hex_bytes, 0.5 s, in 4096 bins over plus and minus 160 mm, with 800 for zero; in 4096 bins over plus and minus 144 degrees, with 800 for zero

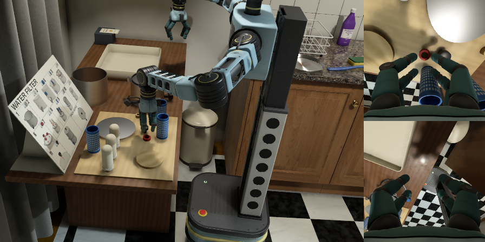R 20 640 1785, 0 100 -1, 92 0 38, 55, tips 18 -36 131, 19 36 131, -19 36 131, -19 -36 131. L -80 808 1200, 0 100 0, -23 0 97, 26, tips 18 21 131, 19 -21 131, -19 -21 131, -19 20 131. Base. Camera 1681, 4 54 84, 100 -7 0

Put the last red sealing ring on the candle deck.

80080080080080080080A8008008008008008008008008008008008007F980AA358027FE7C7D378017E880680081A7FC8008137FC8007ED7FC800800800
